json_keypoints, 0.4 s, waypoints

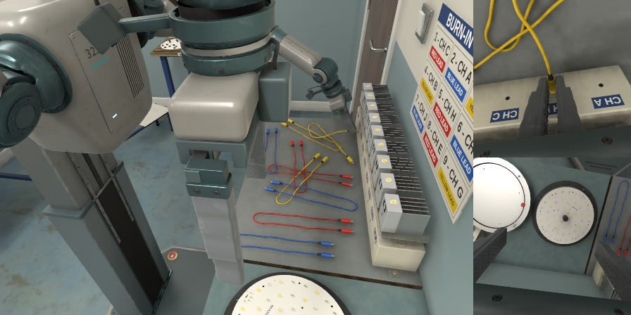R 461 -330 474, 0 0 -100, 0 100 0, 128. L 683 482 51, 47 0 -88, 2 100 0, 11. Base. Camera 521 -538 720, -22 75 -62, 97 21 -9
{"right": {"points": [461.6, -330.3, 594.4, 461.4, -404.2, 474.3, 461.4, -256.2, 474.5]}, "left": {"points": [627.1, 482.8, 156.9, 683.5, 497.8, 50.9, 683.0, 466.9, 50.8]}, "base": [0.0, 0.0, 0.000]}

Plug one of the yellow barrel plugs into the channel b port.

{"right": {"points": [463.2, -330.1, 593.9, 462.9, -404.0, 473.8, 462.9, -256.0, 473.9]}, "left": {"points": [634.3, 482.6, 156.9, 692.4, 492.3, 51.9, 692.1, 472.3, 51.8]}}
